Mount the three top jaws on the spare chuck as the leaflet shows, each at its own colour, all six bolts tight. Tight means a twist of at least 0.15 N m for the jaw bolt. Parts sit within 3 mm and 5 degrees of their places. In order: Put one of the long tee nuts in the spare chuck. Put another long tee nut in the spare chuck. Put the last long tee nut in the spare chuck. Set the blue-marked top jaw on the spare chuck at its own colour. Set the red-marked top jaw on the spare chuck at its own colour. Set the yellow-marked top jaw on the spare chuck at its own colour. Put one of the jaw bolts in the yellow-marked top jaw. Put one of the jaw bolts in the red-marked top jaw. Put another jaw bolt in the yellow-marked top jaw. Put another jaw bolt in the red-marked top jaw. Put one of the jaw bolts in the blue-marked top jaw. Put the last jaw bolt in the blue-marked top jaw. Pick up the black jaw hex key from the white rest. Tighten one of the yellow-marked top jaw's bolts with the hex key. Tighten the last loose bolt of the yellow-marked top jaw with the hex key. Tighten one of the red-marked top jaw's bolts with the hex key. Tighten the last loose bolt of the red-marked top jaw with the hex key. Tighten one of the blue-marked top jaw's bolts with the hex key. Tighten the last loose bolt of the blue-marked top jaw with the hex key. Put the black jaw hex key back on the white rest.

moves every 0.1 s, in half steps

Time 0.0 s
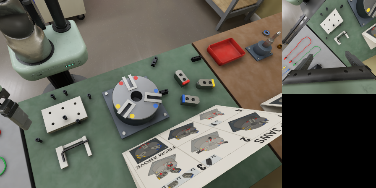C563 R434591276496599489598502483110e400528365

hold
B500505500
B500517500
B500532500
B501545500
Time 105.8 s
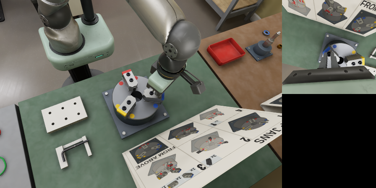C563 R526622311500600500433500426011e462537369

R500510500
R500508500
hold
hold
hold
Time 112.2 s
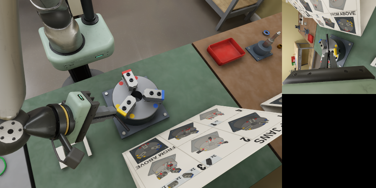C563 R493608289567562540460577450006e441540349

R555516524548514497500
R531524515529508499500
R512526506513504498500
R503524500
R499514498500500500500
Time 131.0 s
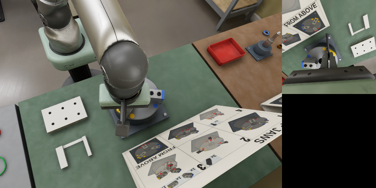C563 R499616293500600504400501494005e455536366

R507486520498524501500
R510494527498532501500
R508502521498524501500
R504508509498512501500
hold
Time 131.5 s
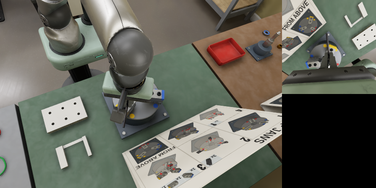C563 R501616297500600502401499513005e454534370

hold
hold
R502502499499498496500
R503504500498494494500
R501504502498496497500
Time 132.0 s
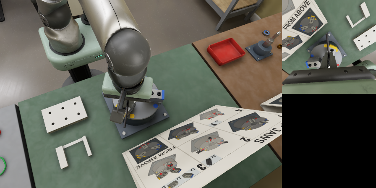C563 R501616297502600502401502511005e454534371

R502504499
R500506500
R500506500
R500508500
R500508500
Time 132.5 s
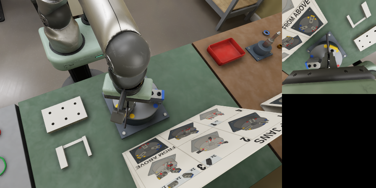C563 R501618297502600501401502511005e454534370

hold
hold
R471504494498500501540
R442506489498500504540
R430506487499498506540
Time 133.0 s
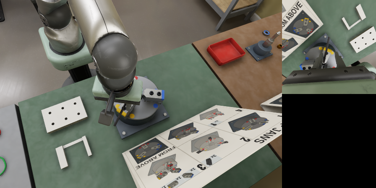C563 R495619296501600500401501511038e452533371

R448500497500496503540
R452500519498496501533
R451500539498496501500
R473500555500494500500
R501500562500494500500
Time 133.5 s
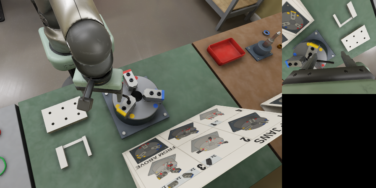C563 R483619305501600500400501506081e442529378

R531500552501494502500
R554500532501494502500
R566502501501494502500
R560500473500494500500
R539500449500494500500e552518466
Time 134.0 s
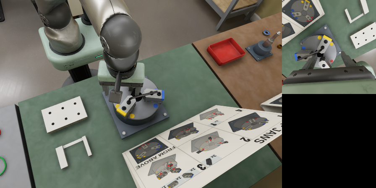C563 R497619306500600500400500500080e446530377

R512500436502496499500
R482500439499494498500
R455502449499494498500
R437500479
R436500508500496500500
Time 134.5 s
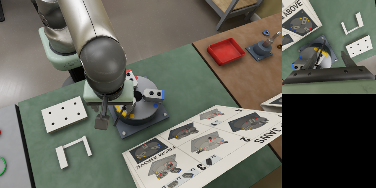C563 R488619295500600500400500496081e450533371

R451500539500494500500
R475500556500494500500
R505500561498494501500
R533500555500494500500
R557502530501494502500
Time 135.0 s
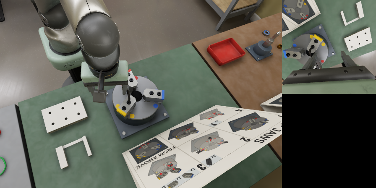C563 R488619309501600500400501490080e441529380

R566500501501494502500
R559500469500494500500
R538500447502494499500
R508502437502494499500
R479502436499494498500
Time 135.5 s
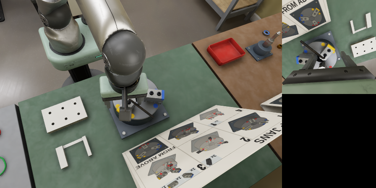C563 R497619297500600501401500484080e452533372

R454500455499496498500
R437500479500496500500
R438500514498494501500
R450500540498494501500
R479500558500494500500
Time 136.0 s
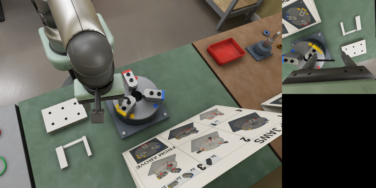C563 R483619299500600500402500480081e445531374

R508500561500494500500
R537500550500494500500
R557500530
R565502497501496502500
R559500469501494502500
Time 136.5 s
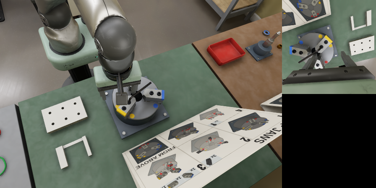C563 R495619306500600500403500475080e446530377

R537502445502494499500
R508502434500494497500
R475500439499494498500
R451500454500494500500
R438500484500494500500
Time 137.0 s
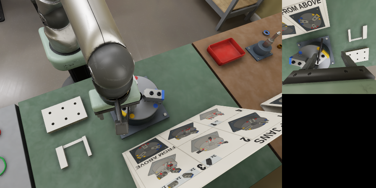C563 R491620291500600501405500469081e452534368

R440500513500496500500
R455498543498496501500
R479500558498494501500
R510500560500494500500
R538500551500494500500
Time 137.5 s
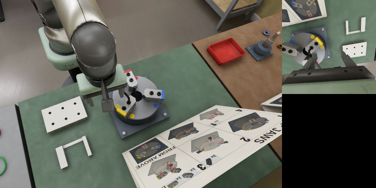C563 R486620304500600500407500464080e443530377

R559502526500494500500
R565500497502494499500
R557502465502494499500
R538502444500494500500e550522460
R505500434500494500500
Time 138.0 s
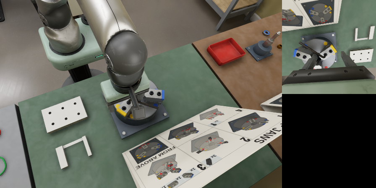C563 R499620299500600500409500460080e452533371

R475500439500494500500
R449500458500496500500
R439500485500496500500
R440500517499494498500
R452500543497494500500
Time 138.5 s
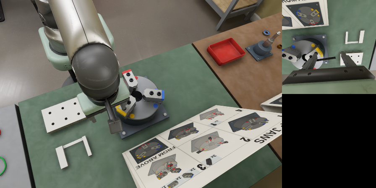C563 R487620292501600500411501455081e449533369

R483500560498494501500
R514500562501494502500
R542500546501494502500
R561500525500496500500
R565502494502496499500
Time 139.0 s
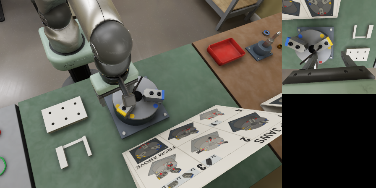C563 R494620304500600500413500450080e445530376

R557502465502494499500
R531502442500494500500
R507500435500494500500
R490500450
R491500474500498500500
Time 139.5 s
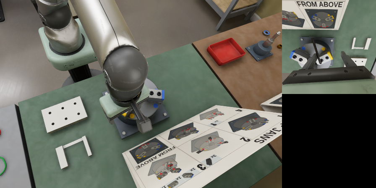C563 R498620291500600501416500446081e454535366

R517498520502498503500
R544498552505500504500
R535498541504500502500
R511500514
hold
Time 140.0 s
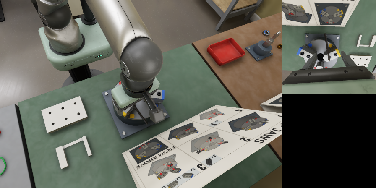C563 R504620298498600503416500445080e456535367

R501500502500500500460
R500500500500500500460
R499500498500500500463
hold
R500500500
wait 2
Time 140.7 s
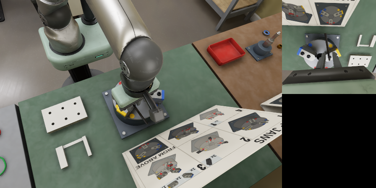C563 R504620298498600503416500445023e456535367

hold
R500500500500494500500
R501498502500490500478
hold
R500500500500498500500
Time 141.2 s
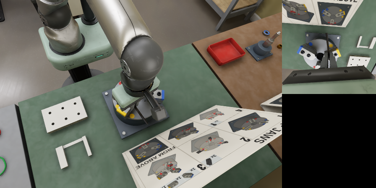C563 R505620298498600503419500442005e456535367

hold
R499500498500504500500
R496502498500522500500
R492502496500546500500
R488502497500568500500
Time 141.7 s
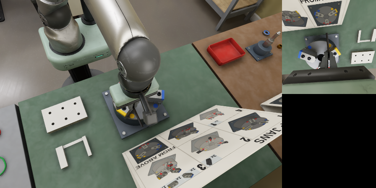C563 R504620298499600504410501457005e456535367

R485502496500586500500
R483502500501592502500
R484502502501590502500
R485502504501582502500
R486502505501572502500
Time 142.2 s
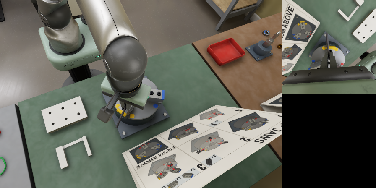C563 R499620298502600503410500543005e455534370

R489502506500560500500
R492502506502546499500
R495502504503528500500
hold
hold
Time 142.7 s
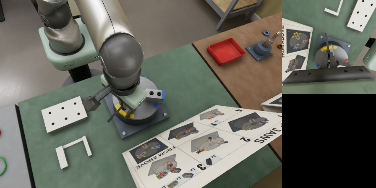C563 R498620298502600502425500566005e454533372

R500502500502490499500
R502500499502480499500
R500492497500484500500
R502480499500490500500
R502470503499484498500
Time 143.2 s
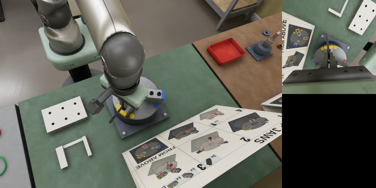C563 R499617298502600503417500556005e454534372

R504470512499472498500
R511482532497450500500
R517488547497428500500
R519492558498414501500
R521498562498408501500
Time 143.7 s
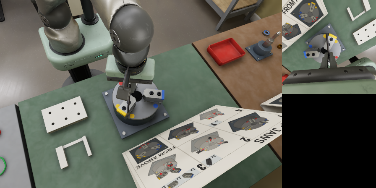C563 R502613310501600502400501497005e448531377

R520504557500416500500
R516508545500430500500
R510512527500454500500
R504514515500478500500
R501508504500492500500
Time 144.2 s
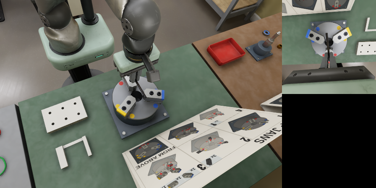C563 R505616319500600502412501452005e446530380

hold
R500500500
R500500500500500500500
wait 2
R502502499498500501500
R502504499497498502500
R502504499
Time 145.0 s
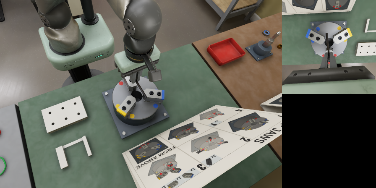C563 R506616319499600500413499451005e446530380

R500504500
R500504500
R500506500
R500508500
R500506500
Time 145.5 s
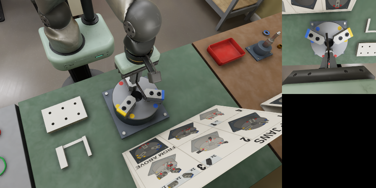C563 R505618319499600501413499451005e447530380

R500504500
hold
hold
R484506475499500498540
R464508452499500498540
R458506444499500498540
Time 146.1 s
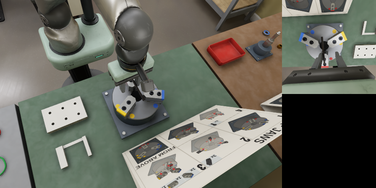C563 R501619312500600501413500451047e447530378

R460502460499498498539
R442500479500496500500
R424500499500494500500
R432498533498494501500
R455500563498494501500
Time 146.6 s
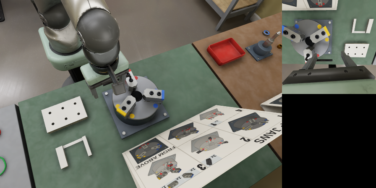C563 R485619313500600500415500447080e439528381

R497500577500494500500
R534500569500494500500
R563500541501494502500
R574500509501494502500
R569502476
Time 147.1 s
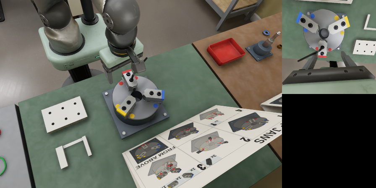C563 R497619324500600500418500443080e437528385

R550502450502496499500
R523502433500494497500e549514466
R495500429499494498500
R461498441500494500500
R435500456500494500500
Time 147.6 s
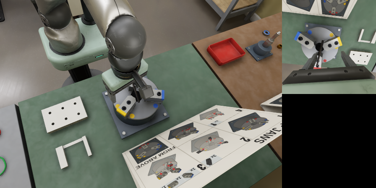C563 R496619307500600501421500438080e448531377

R425500496499494498500
R430500537500494500500
R460500567498494501500
R499502578498494501500
R537500567
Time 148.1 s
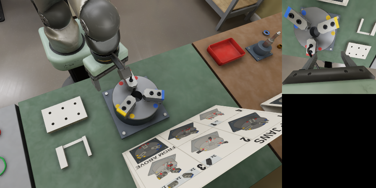C563 R487620321500600500425500434080e435527386

R564500539501496502500
R575502504503494500500
R568500474502494499500
R547500450500494500500
R524502435500494500500
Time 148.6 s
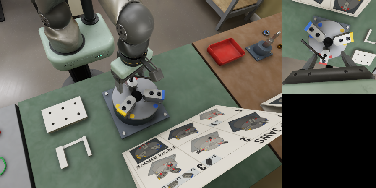C563 R503620316500600500428500430080e445530380

R490502430499494498500
R459500438499494498500
R435498466500494500500
R423500497500494500500
R434500539500494500500
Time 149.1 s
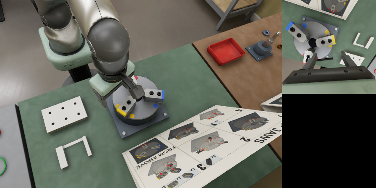C563 R489620307500600500432500426080e444530377

R460500570500494500500
R503500578
R540500567500496500500
R566502535500494500500
R575502504501494502500
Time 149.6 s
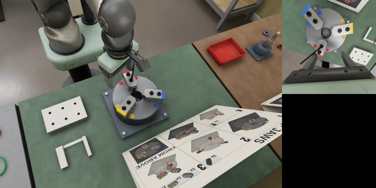C563 R496620322500600500436500423080e437528385

R567502470501494502500
R548500447500494500500
R517500432499494498500
R490500430499494498500
R458500444500494500500
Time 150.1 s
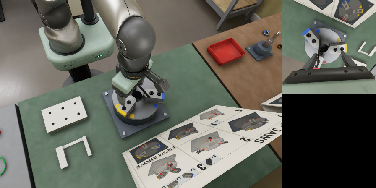C563 R502620307500600500441500419080e449531375

R434500465500494500500
R424500505499496498500
R432500543500494500500
R467500569500494500500
R506500578500494500500
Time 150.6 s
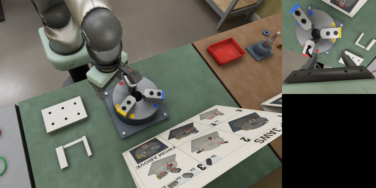C563 R488620315501600500445500416080e439528381

R543500565501494502500
R569500536501496502500
R576502498500494500500
R565502469500494500500
R542502446500494500500
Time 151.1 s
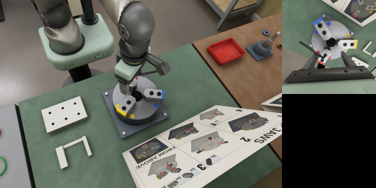C563 R503620319500600500449500414080e445530379

R517502432500494500500
R484500432500496500500
R459500441500496500500
R434500472499494498500
R422500506499494498500
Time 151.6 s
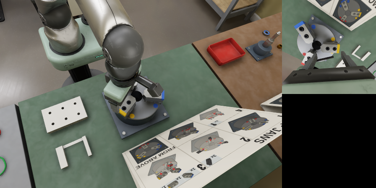C563 R495621304500600500455500411080e447531373

R436498545500494500500
R468500571500494500500
R511500579500494500500
R546500565501494502500
R571502532501494502500
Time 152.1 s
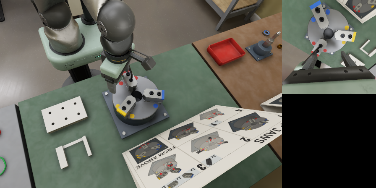C563 R495620321500600500460500408080e438528383

R575500497500494500500
R562500466500494500500
R545500449e551518465
R524500452502496499500
R508500474
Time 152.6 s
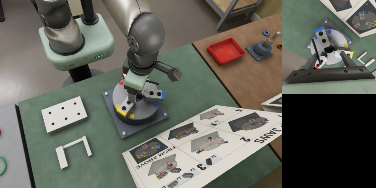C563 R508620312500600501464501407080e450532375

R501498524500500503500
R503496568500500507500
R502496556
R500500517501500502500
hold
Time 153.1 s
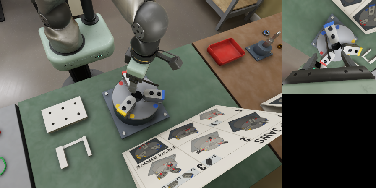C563 R508620321496600501464500407080e448531378

R500500500500500500460
R498500501500500500460
R500500500500500500460
R500498500500500500478
hold
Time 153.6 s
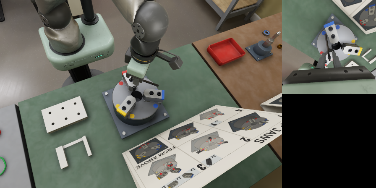C563 R508620321496600501464500407022e448531378

R500500500
hold
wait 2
R498498501500494500500
R500498503500490500478
R500498503500492500500
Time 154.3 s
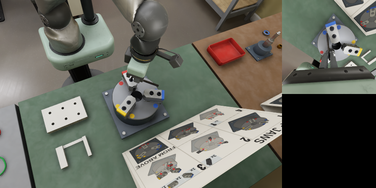C563 R508620321496600501469500405005e448530379

hold
hold
R499500498500504500500
R499500496500522500500
R497500492500546500500
